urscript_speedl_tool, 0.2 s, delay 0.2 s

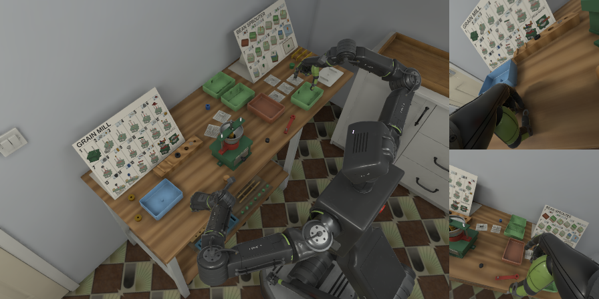R 316 967 1044, -20 97 -17, -62 1 79, 53, tips 15 0 125, 15 92 125, 7 44 74, -10 40 66, -21 39 60. L -111 1289 633, -5 100 3, 89 6 -45, 7, tips 18 -31 106, 18 -63 108, 6 -43 74, -10 -40 66, -21 -39 59. Base. Camera 1287, -1 81 59, 100 1 0

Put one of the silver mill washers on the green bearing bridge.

speedl(in_tool([0.000, 0.000, 0.000, 0.00, 0.00, 0.00]), a=5) # right
rq_move(115) # right
set_thumb([0.000, 0.000, 0.000]) # right
set_index([0.000, 0.000, 0.000]) # right
set_middle([0.000, 0.000, 0.000]) # right
set_ring([0.000, 0.000, 0.000]) # right
set_little([0.000, 0.000, 0.000]) # right
speedl(in_tool([0.000, 0.005, 0.005, 0.00, 0.00, 0.00]), a=5) # left
rq_move(234) # left
set_thumb([0.000, 0.000, 0.000]) # left
set_index([0.000, 0.000, 0.000]) # left
set_middle([0.000, 0.000, 0.000]) # left
set_ring([0.000, 0.000, 0.000]) # left
set_little([0.000, 0.000, 0.000]) # left
set_base([0.000, 0.000, 0.00])
